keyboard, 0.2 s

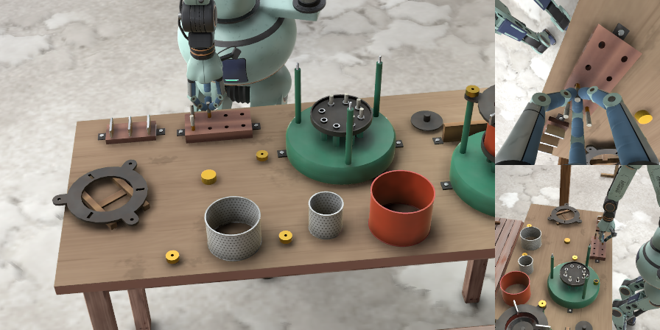R -158 1222 1638, 0 100 0, 3 0 -100, 4, tips 0 -10 146, 9 5 146, -9 5 146. Base. Camera 1289, -3 66 75, 100 5 0

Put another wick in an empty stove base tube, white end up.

> r6 x1 thumb 0 4 -3 index -4 -2 -4 middle 5 -3 -5
